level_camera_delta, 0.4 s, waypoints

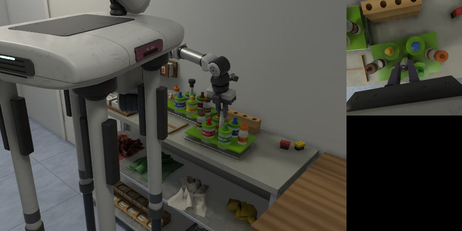R 217 569 1263, 16 97 20, 80 -1 -60, 19. Base. Camera 709, 1 42 91, 100 -2 0

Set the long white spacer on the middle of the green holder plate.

R500506500501500501516 B500500500
